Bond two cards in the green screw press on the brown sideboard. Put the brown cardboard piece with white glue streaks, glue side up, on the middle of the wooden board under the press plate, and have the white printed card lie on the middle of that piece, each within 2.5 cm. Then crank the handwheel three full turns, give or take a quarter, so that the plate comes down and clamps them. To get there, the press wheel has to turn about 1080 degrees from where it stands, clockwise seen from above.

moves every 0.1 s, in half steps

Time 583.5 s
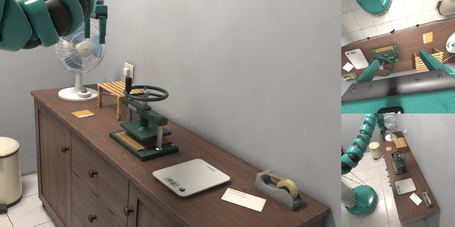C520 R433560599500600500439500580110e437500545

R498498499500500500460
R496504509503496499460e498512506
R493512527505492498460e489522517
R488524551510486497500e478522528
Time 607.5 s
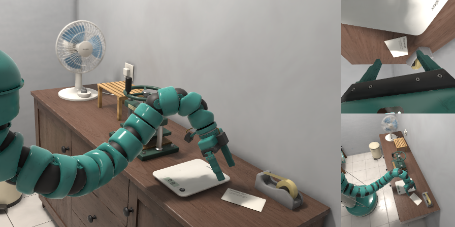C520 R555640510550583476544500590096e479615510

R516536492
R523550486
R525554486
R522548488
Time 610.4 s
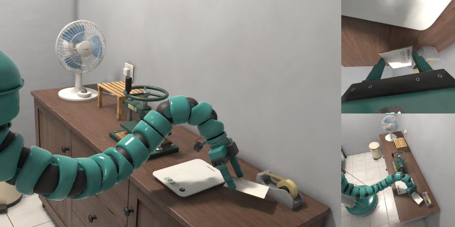C520 R563645506550583476544500590075e486617505

hold
hold
hold
R481496510499494497500
R461494516500488496500
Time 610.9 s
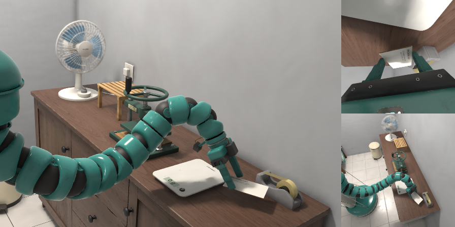C520 R562645506551583477542500591075e484618506

R437490526499484493500
R423486531499480493500
R409488538499478493500e392512547
R402484540498476495500
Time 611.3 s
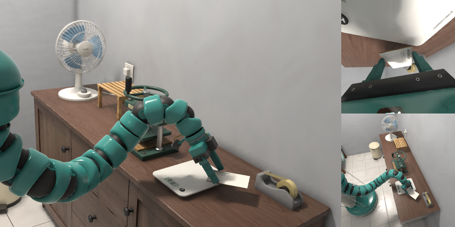C520 R547643513558580485528497596075e465623514

R397484540497476497500
R399480541497476497500
R399482541496478498500
R397482542496478498500
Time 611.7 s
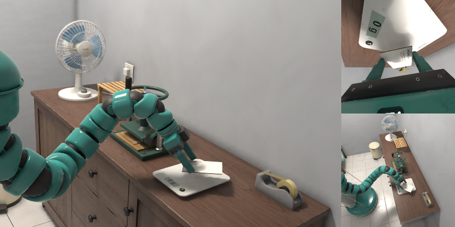C520 R529640520562578494512498599075e442621522

R396482544496476498500
R397480542496476500500
R397480542497476501500
R398480545497476501500e410486520
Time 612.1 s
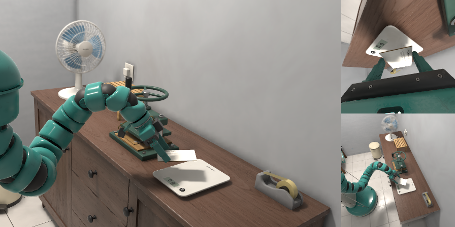C520 R505637530562578505493499600075e420617527

R397482547497476501500
R398484545497476501500
R395486546497476503500
R394490548497476503500
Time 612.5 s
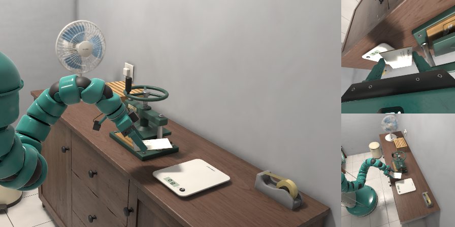C520 R484633539560579515475501597075e401614529

R397496551498474504500
R399504552498472504500
R404516556498472504500
R411528561498472504500
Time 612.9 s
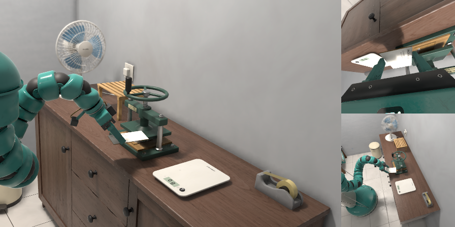C520 R464635550554580525457501590075e383613526

R428540561500472506500
R444546557500474506500
R464540546500482506500
R478528532500488504500
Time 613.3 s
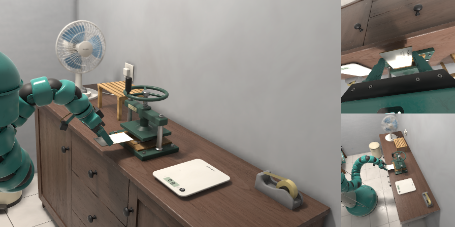C520 R451644562546583532442501581075e378617523

R491514518
R496504505500496500500
hold
hold
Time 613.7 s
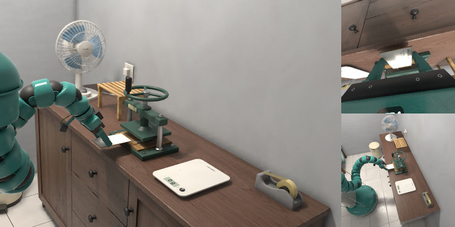C520 R450646564544583534439500579075e378618522

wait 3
R500500500
hold
Re514524514
R501498498
hold
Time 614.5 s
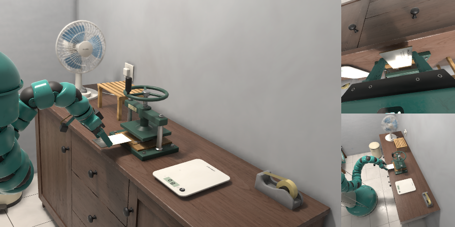C520 R451646564544583534439500579075e379621524

hold
R513500510501500498500
R531500524503500497500
R550500537504500495500
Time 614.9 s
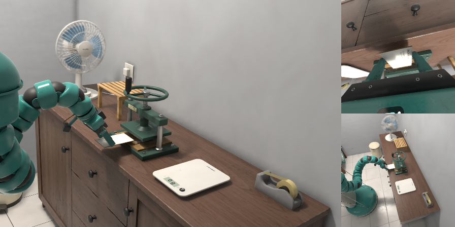C520 R454646567545582534439500580075e383622525

R559500546505500493500
R560500548507500494500
R555500544
R547502534505498498500
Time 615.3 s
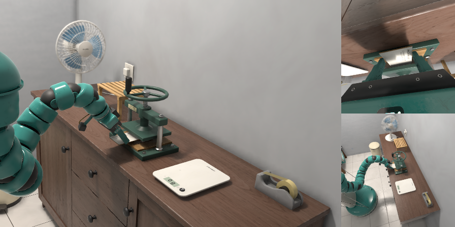C520 R466646576548580535440501580075e396624530

R534506527
R524508521
R519508516503500499514
R511504509
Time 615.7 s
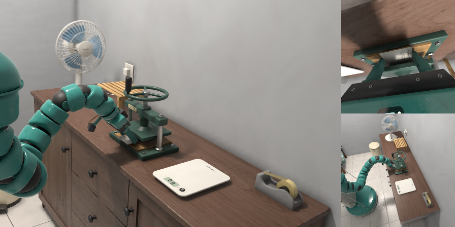C520 R473648581549579537440500580075e403626531

R503502503
hold
hold
R498498499
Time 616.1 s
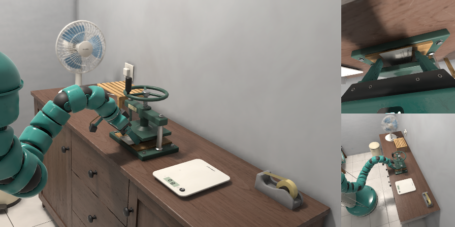C520 R473648582549579537440500580089e403626531

hold
hold
R485490490502500496500
R470478479504500495497
R456460469505500493497
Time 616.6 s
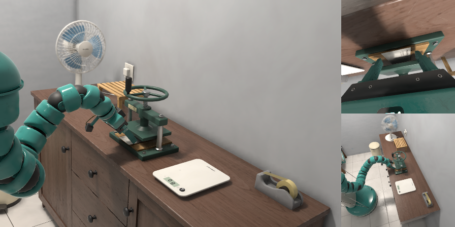C520 R470646580550578539439500579089e399626530

R454442464506502491500
R467420476503502493497
R487400490502502494500
R498388499502502496497e508424523
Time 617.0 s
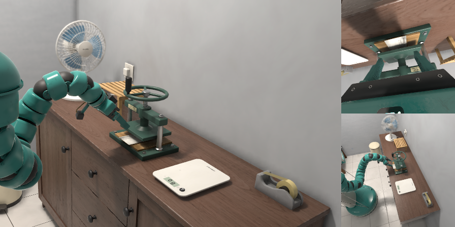C520 R464628575554574541440500580080e391618530

R500386500502500496500e510416517
R502384501502500496497e517416516
R506390500503500497500e524428514
R511406505503500497497e533442515
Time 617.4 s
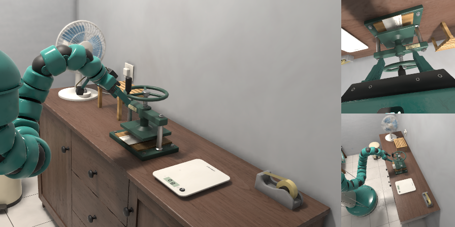C520 R465605575555572542440500580074e394601534

R517426511e542456515
R527456519501500498497e547476511
R533478524e552488504
R533494526502498501497e550498499
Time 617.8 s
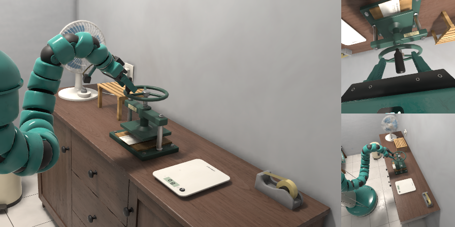C520 R471597580556571542440501580068e403594537

R528498522
R516500513502500501497
R505500504
R500500500501500498497
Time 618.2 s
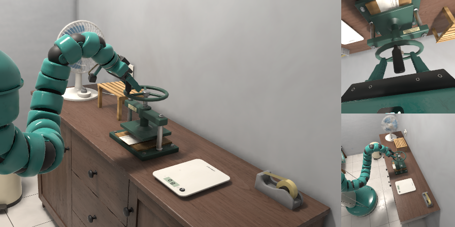C520 R474597582556571542440500580062e409594537

hold
R498500499500500500497
hold
R498498499500500500497
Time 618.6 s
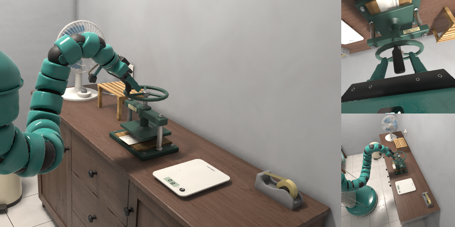C520 R474597582556571542440500580056e409594537

hold
R498498499500500500497
hold
R498498499500500500497
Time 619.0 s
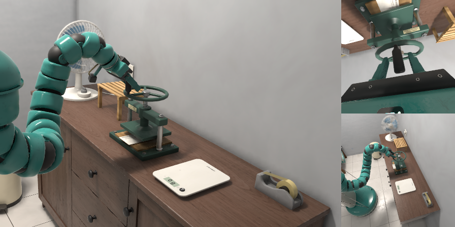C520 R474597582556571542440500580050e409594537

hold
R498500499501500498497
hold
R498498499500500500497
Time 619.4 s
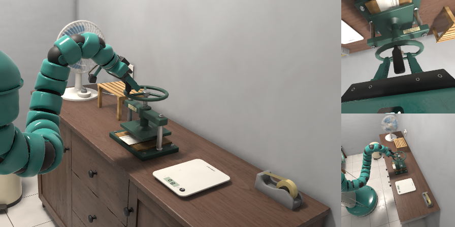C520 R474597582557571543440500580044e409595537

R498498499
R498498499500500500497
hold
R498498499500500500497
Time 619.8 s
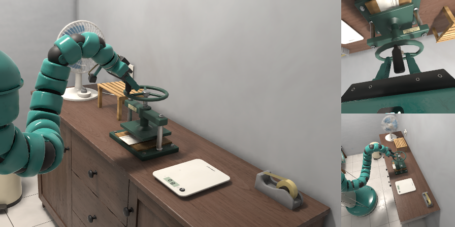C520 R474597582556571543440500580038e409594537

hold
R499500497500500500497
hold
R498498499500500500497
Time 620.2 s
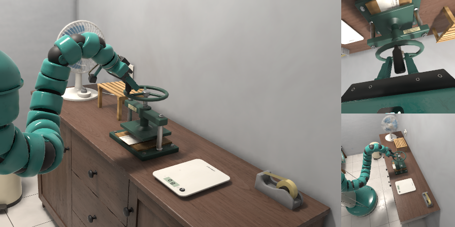C520 R474597582556571543440500580032e409594537

hold
R498498499500500500497
hold
R498500499500500500497
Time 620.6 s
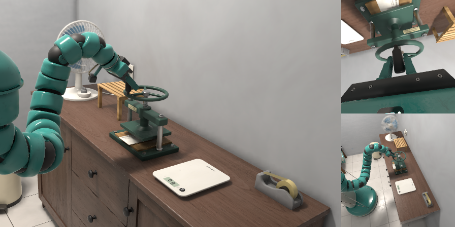C520 R474597582556571543440500580026e409594537

hold
R499498497500500500497
hold
R500498496501500498497
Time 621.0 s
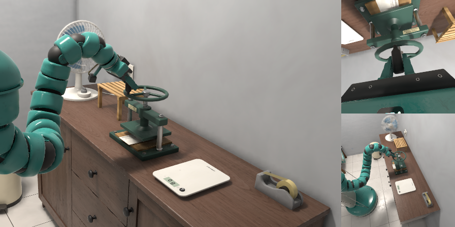C520 R473597582556571543439500580023e409594537

hold
R500498496500500500497
R500498496500500500497
R500498496500500500497
R500498496500500500497
R500498496500500500497
R500498496500500500497
R500498496500500500497
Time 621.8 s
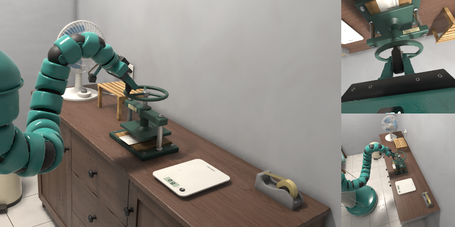C520 R474597582556571542439500580023e409594537

R495498502503500499497
R488498513503500499497
R478498532
R473498556501500498500
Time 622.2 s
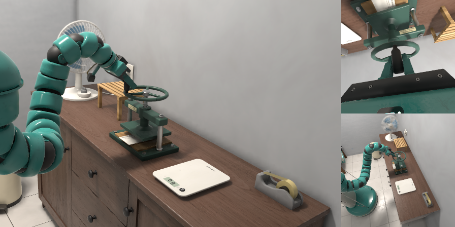C520 R472597585557570543440500580023e408595538

R480496576502498496497
R494496588503498497500
R516496593
R540496588503498497497
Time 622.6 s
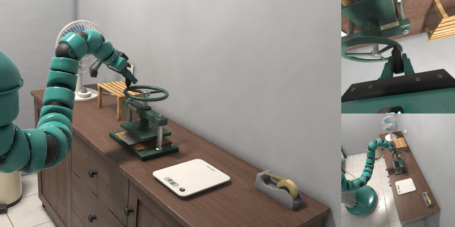C520 R473597605559569542441501581023e417593544

R563496573
R579496556
R587496529504498500500
R594496508505498498500
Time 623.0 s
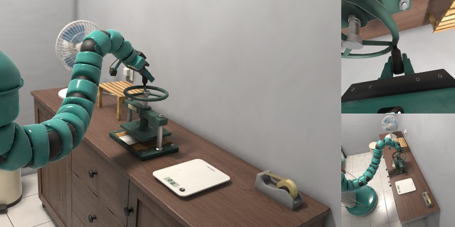C520 R490597615558568544440500580023e435588547

R594494480504498495500
R589494456
R578496435503498497500
R562494417
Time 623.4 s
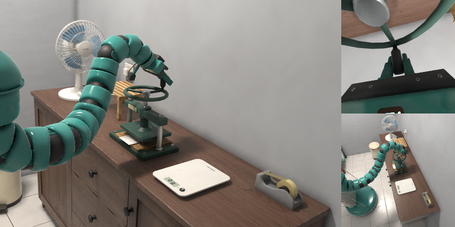C520 R507597606559566546439500579023e447591542

R537494405503500499500
R514496398501502498500
R487496404e463522474
R463496410e434506475
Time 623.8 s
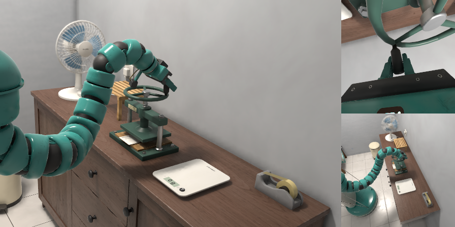C520 R508597586560565546439499579023e445598536

R444496419e412496482
R426496433e396494495
R412498456e392492506
R405498479
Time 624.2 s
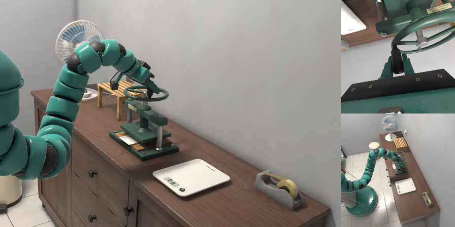C520 R492597575560565546440500580023e423598534

R404498502
R405498526
R416498552
R429498575
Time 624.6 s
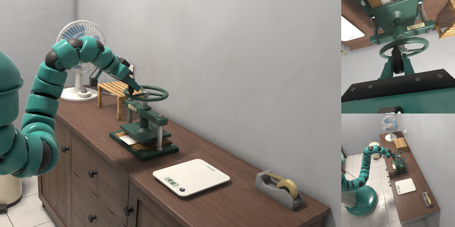C520 R474597581561566545440500580023e406597537

R452498593
R475498598e536494519
R501496600
R522496593
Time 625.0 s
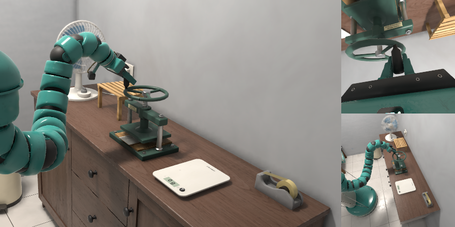C520 R470597599561566544441501581023e412596542

R546496583
R565498568
R580498548
R591498526
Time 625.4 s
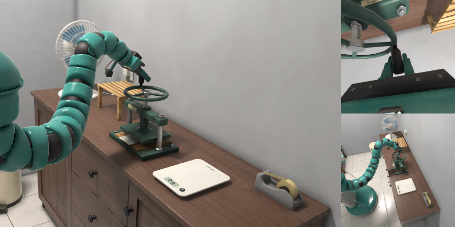C520 R486597615560566545440500580023e431591547

R595496500
R592496475
R585496450
R573496426
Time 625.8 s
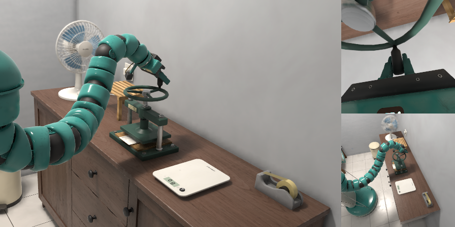C520 R504598609560566545440500580023e446590543

R553494412
R531494402
R504494400
R481496404e454514469
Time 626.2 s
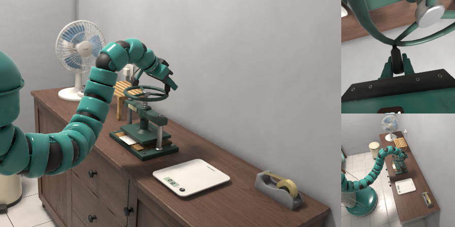C520 R509597589560565547439499579023e447597537

R458496412e427502472
R439496417
R420500437
R410500461
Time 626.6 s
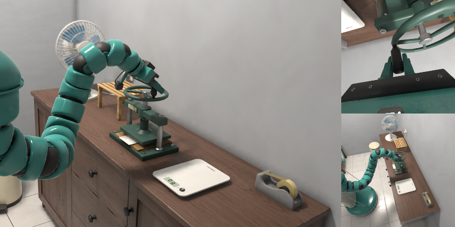C520 R495597576560565546439500579023e428598534

R405500485
R404500508
R408498534
R416498557
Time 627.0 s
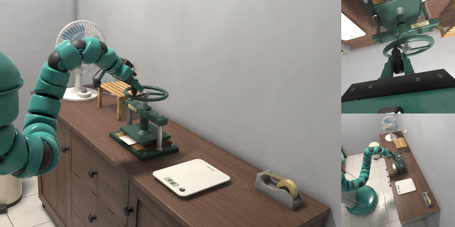C520 R477597578561566545441500581023e408597536

R435498581
R455498596500498500497
R482498598
R506498597
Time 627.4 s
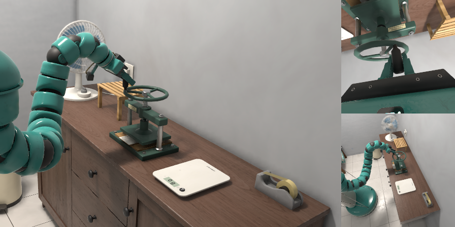C520 R470597595561566544441501581023e408597542

R530498592
R551496581
R570498561
R584496543
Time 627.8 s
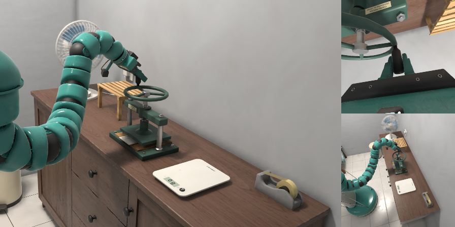C520 R482597613560566544440500580023e427592547

R591496520
R593496495
R590496470
R585496446
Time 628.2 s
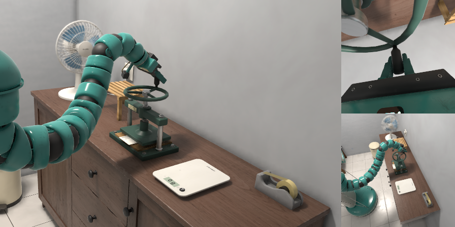C520 R499597613560566545440500580023e443590545

R571496425
R550496410
R522494403
R499496400
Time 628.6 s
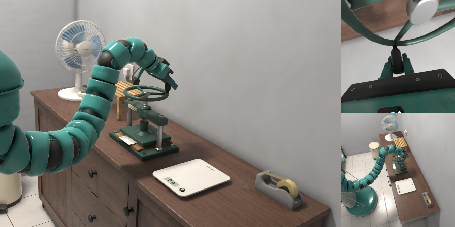C520 R510597595560565546440499580023e448596538

R476496406498500499500e450514473
R451498413e418498473
R433498425
R418498443
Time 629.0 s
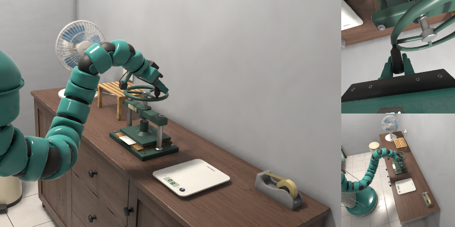C520 R501597578560565547439500579023e432598534

R412498466
R414498489
R425498504
R438498516
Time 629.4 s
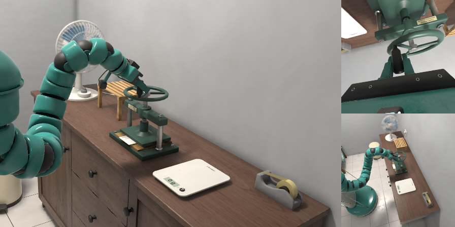C520 R483597575561566545440500580023e413597535

R450498521
R462498525
R471498523
R479498520
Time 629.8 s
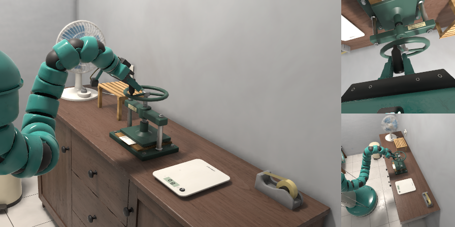C520 R477597579561566545441500580023e406597537

R485500516
hold
hold
hold
R496500505500498500536
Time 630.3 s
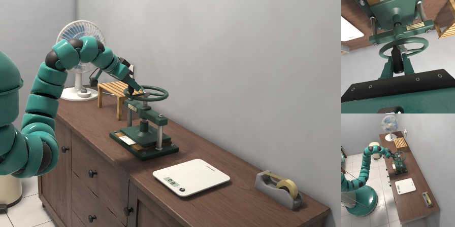C520 R476597579561565545441499580023e406597537

R497500497500500500500
R486498488
R467498474
R445498456498500499500
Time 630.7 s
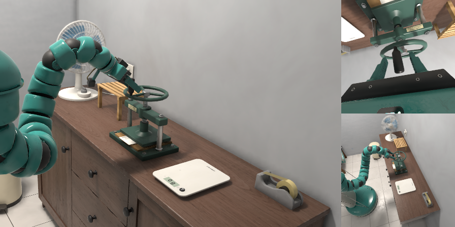C520 R473597577560565546440499580059e401597536

R428498445e403486473
R420500442e395482466
R423500445
R439500454
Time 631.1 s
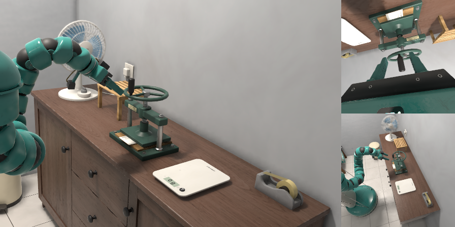C520 R458597566560565546440499580059e381593529

R456500465
R478500480
hold
hold
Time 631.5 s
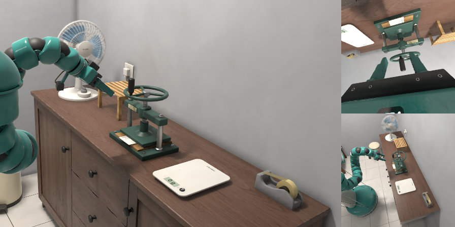C520 R453597561560566545440500580059e374592527

hold
hold
hold
R496498498
hold
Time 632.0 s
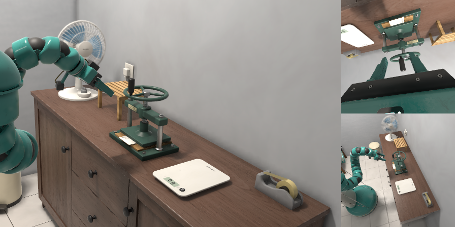C520 R452597561560566545440500580059e374592527

R496498500
hold
hold
hold
